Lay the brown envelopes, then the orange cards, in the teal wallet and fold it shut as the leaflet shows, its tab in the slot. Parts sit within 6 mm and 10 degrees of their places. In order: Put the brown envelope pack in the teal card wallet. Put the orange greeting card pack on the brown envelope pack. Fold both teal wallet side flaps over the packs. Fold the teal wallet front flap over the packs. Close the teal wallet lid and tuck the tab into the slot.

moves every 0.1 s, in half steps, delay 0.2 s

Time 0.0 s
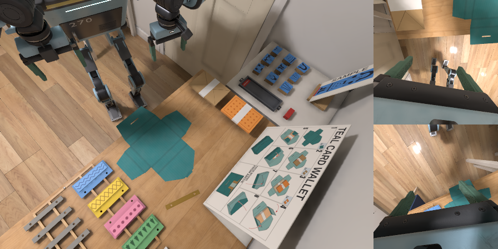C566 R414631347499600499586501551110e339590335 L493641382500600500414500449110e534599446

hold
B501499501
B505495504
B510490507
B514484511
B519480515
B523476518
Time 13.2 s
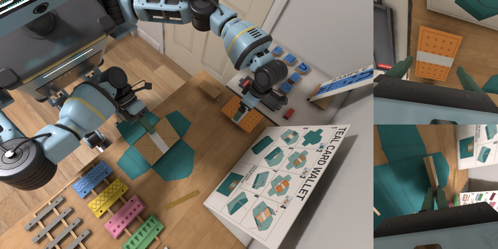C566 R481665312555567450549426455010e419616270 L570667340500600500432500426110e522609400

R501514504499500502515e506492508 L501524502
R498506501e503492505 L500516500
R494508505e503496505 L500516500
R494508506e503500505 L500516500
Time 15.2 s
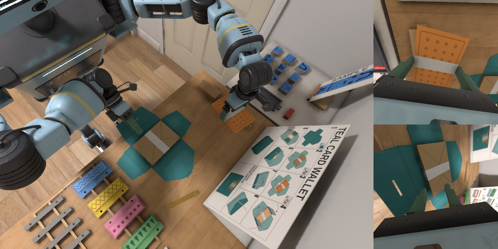C566 R467673316553572454552430450044e415608268 L557665336500600500418500443103e522605405

R477502424549490517523 L396500462499560502500
R477500424549490517500 L395502462500560500500
R477498424549490517522 L395502460500560500500
R477496424549490517500 L397502460501560502500e490496457
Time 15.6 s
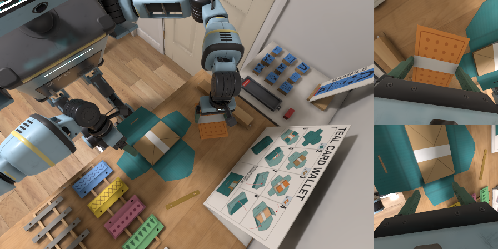C566 R462673300544589485564457436081e386612247 L535666328500600500401500485103e522604403

R478496427547490516500 L397502460501560502500e487492454
R485496454530492511500 L397502460500560500500e484494449
R493500483 L398506463500558500500e482496449
R499500502 L411512469499546502500
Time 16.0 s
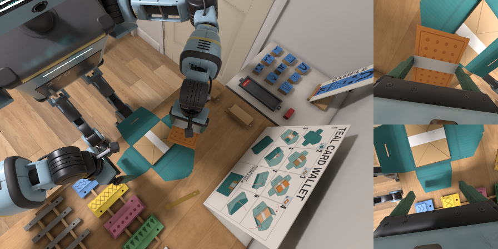C566 R457672284532592521572491431110e367618242 L512666319500600500405500530103e520603395

L425522473499532502500
R499502502500500500500 L440536478500518500500
R500500500 L453544484
L474532490
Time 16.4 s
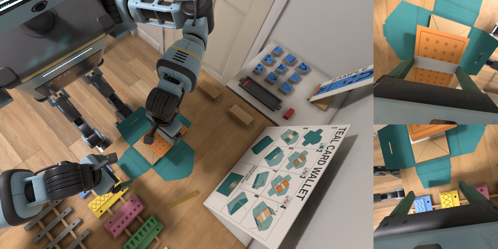C566 R455672280528591530574500433110e366619241 L490669311500600500424500565103e516604384

L490512497498500501500
hold
L500498500500500500500
hold
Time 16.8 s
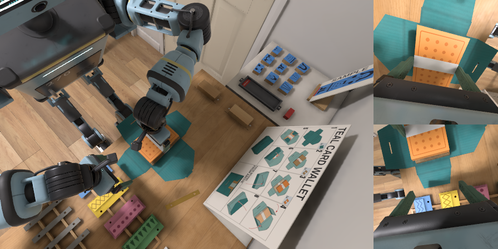C566 R455672280528591530574500433110e366619241 L483676309500600500426500568103e514607379

hold
hold
hold
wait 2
L501514502
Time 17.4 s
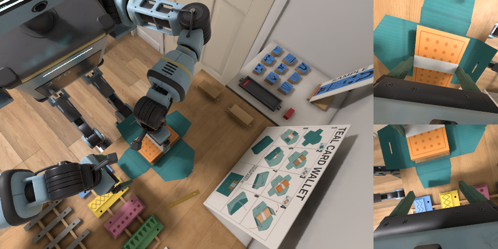C566 R455672280528591530574500433110e366619241 L483676309500600500426500568103e514607379

L503528503
L503526503e500510500
L499514502
hold
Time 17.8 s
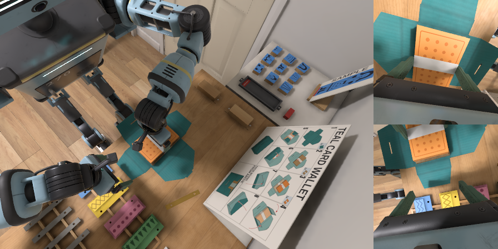C566 R455672280528591530574500433110e366619241 L484680310500600500426500568103e515609379

R500498500500504500493 L500498500500498500510
R501502504500526508500 L503482503500494500506
R504508507502548515489 L508466509500488500497
R507508511501558517500e524478505 L522472525500466500500
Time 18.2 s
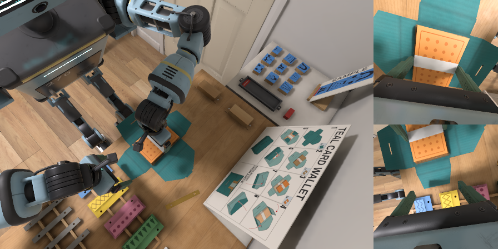C566 R456672280528591529571500430103e366619241 L484680310500600500426500567110e515609379

R506508508501560519493e525476506 L536486540500444500492
R505508510501560519500e531478507 L542494548500434500500e519482556
R503510509502562520492e531484507 L542498548500432500492
R503508509501560519500e536482511 L536500546501432502500
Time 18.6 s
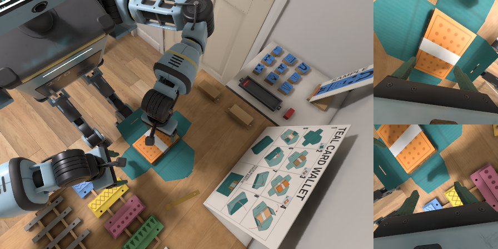C566 R457673282526595518535508407089e370615242 L489675316500600500409500542094e517606385

R503506511501560519493e536482511 L534506546501432502492
R503506511501560517500e538484514 L531508541499432502500
R501512511501560517493e536492513 L527516542501434502491
R503508509501560519500e541488517 L528514540499434502500
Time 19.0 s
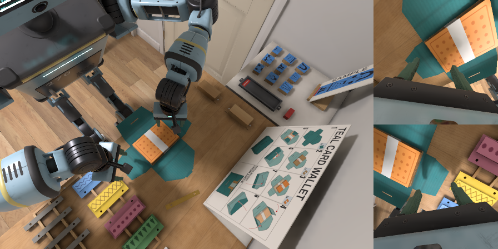C566 R457675284518598509489511401074e378611244 L497676326499600499400499492078e520603397

R503508511502560520494e539490516 L526516539499434502492
R503512511501554517500e535496515 L524516537499434502500
R502518509500546513500e531500514 L521518534499442502500
R500532506500528508500 L514526521499462502500
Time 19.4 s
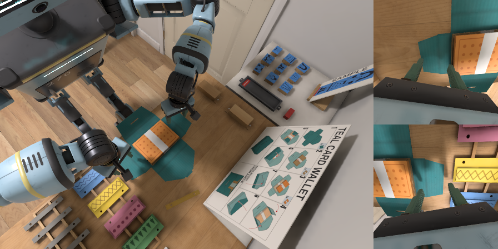C566 R458677286507600504446507416061e386609248 L503679334498600498417497445061e522604407

R499540502 L505530510499482502500
R500536500 L501526502
R501522498500500500500 L500518500
R500510500
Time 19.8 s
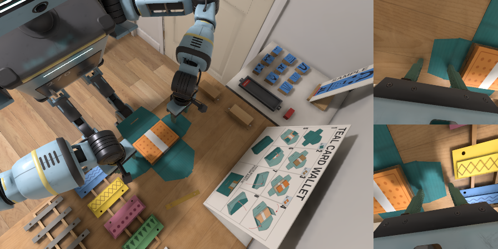C566 R458683288502600502432503426061e391611249 L506684338497600497432496426061e523607412

hold
hold
R503506503 L494506492
R507504504 L488506486
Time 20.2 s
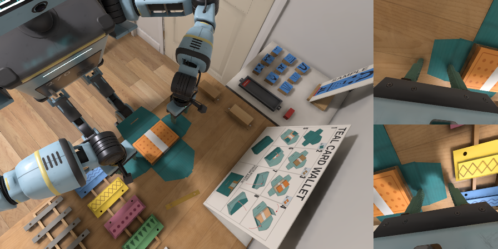C566 R458685287502600502432503426061e391612249 L506685338498600497433497426060e523607412

R511502505 L486504483
R510502507 L488504486
R510502509 L491504487
R510502509 L491504489
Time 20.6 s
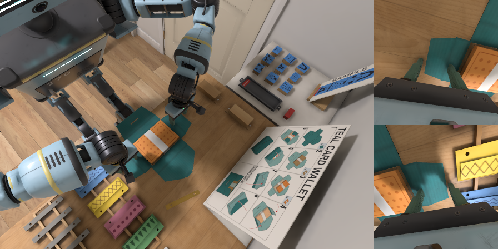C566 R459685288502600502432502427061e393612250 L504685337498600498433498426062e523607409

L492502491
R503500503
R501498502 L495500494
L495498494
